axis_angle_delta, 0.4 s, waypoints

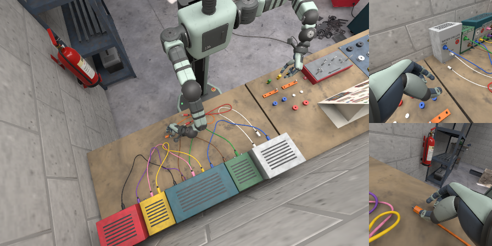R 377 -425 43, 2 -60 -80, -100 -8 4, 12, tips 12 22 104, 13 56 105, 6 37 63, -8 34 55. L 415 292 251, -5 -59 -81, -100 9 -1, 12, tips 12 -22 104, 13 -57 105, 6 -36 62, -8 -34 55. Base. Camera 745 -391 1092, -35 8 -93, 41 91 -8

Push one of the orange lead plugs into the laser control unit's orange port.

right position: 0.0 0.1 -0.3; rotation: -0.09 0.08 -0.99 0.5; gripper: 1.2; thumb: 0.0 0.0 0.0; index: 0.0 0.0 0.0; ring: 0.0 0.0 0.0
left position: 0.0 0.0 0.0; rotation: 0.76 0.64 -0.06 0.1; gripper: 1.2; thumb: 0.0 0.0 0.0; index: 0.0 0.0 0.0; middle: 0.0 0.0 0.0; ring: 0.0 0.0 0.0
base: 0.0 0.0 0.0
